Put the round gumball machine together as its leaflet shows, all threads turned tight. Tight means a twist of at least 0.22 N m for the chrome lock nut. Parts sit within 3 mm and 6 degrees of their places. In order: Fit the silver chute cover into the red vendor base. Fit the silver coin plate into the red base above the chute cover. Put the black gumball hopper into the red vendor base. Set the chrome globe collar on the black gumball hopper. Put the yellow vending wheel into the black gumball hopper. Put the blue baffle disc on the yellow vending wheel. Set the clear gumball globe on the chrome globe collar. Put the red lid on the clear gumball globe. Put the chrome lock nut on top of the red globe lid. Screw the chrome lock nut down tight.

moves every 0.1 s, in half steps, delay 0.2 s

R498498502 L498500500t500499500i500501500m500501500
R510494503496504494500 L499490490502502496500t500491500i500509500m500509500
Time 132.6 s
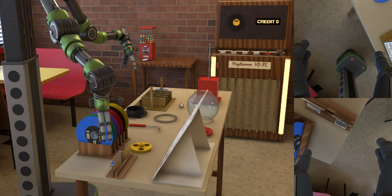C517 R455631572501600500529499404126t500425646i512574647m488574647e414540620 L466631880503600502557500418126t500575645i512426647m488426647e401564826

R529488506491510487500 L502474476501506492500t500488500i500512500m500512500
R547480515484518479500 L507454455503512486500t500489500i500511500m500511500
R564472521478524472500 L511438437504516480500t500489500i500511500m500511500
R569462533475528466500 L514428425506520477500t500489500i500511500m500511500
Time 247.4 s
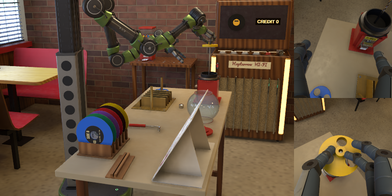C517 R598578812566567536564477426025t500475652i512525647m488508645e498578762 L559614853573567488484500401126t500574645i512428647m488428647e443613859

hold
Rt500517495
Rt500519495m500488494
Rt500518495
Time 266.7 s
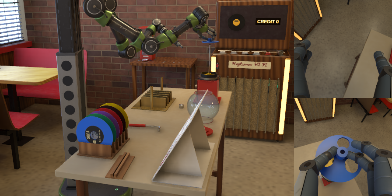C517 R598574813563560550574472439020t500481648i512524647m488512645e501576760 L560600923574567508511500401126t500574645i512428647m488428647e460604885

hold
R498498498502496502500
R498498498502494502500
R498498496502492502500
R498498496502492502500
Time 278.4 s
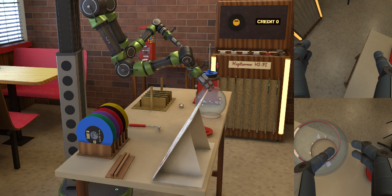C517 R584632727563576487512474404034t500474646i512525646m488525647e468603736 L560600923574567508511500401126t500574645i512428647m488428647e460603885

R520526495
hold
hold
hold
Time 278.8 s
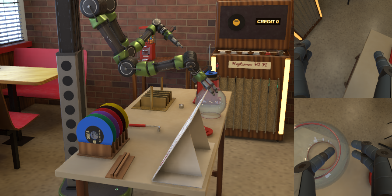C517 R589638726563576487512474404034t500474646i512525646m488525647e472601735 L560600923574567508511500401126t500574645i512428647m488428647e460603885

hold
R498498498t500504500i500496500m500496500
Rt500505500i500495500m500495500
Rt500505500m500495500
Rt500505500i500495500m500495500
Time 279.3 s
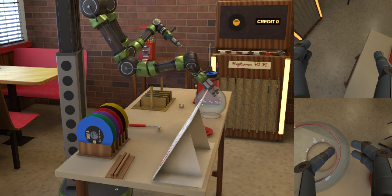C517 R590639726564576487512474404031t500476646i512523646m488523647e472601735 L560600923574567508511500401126t500574645i512428647m488428647e460603885

Rt500505500i500495500m500495500
Rt500505500i500495500m500495500
Rt500505500i500495500m500495500
Rt500505500i500495500m500495500
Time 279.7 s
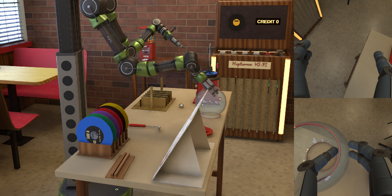C517 R590639726564576487512474404019t500482646i512518647m488517647e472601735 L560600923574567508511500401126t500574645i512428647m488428647e460603885

Rt500505500i500495500m500495500
Rt500501500i500495500m500495500
Ri500495500m500495500
Ri500495500m500495500
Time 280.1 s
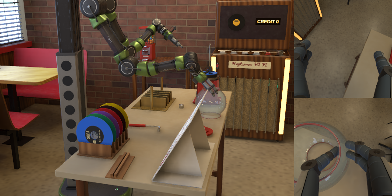C517 R590639726564576487512474404008t500487646i512512647m488512647e472601735 L560600923574567508511500401126t500574645i512428647m488428647e460603885

Ri500495500m500500499
Rt500502499i500499500m500498499
Rt500512495i500494497m500491496
Rt500521490i500487493m500483493
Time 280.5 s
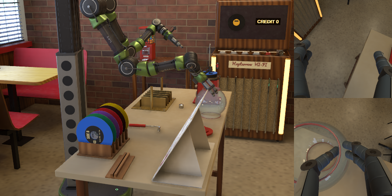C517 R590638726564576487512474404006t500486646i512507647m488510647e472601735 L560600923574567508511500401126t500574645i512428647m488428647e460603885

Rt500523488i500485492m500481491
Rt500523487i500487493m500478489
Rt500523486m500477488
Rt500523487
